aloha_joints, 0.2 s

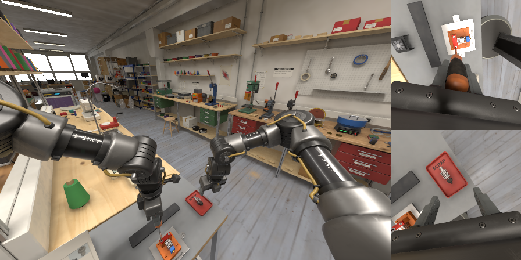R joints 107 37 -119 115 -63 -13 -14, 541 -264 147, 31 0 -95, 0 -100 0, 70. L joints 124 -8 -125 101 -45 26 -72, 462 -15 206, -1 -1 -100, -100 2 1, 29. Torso joints 842. Base. Camera 136 -34 673, 85 -33 -40, -36 -93 0
[2.156, -0.132, -2.185, 1.762, -0.780, 0.454, -1.265, 0.26, 1.871, 0.642, -2.076, 2.008, -1.107, -0.219, -0.251, 0.63, 0.842, 0.000, 0.000, 0.000]

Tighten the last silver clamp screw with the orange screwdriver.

[2.152, -0.133, -2.173, 1.762, -0.802, 0.451, -1.188, 0.00, 1.874, 0.643, -2.070, 2.010, -1.107, -0.209, -0.238, 0.51, 0.842, 0.000, 0.000, 0.000]
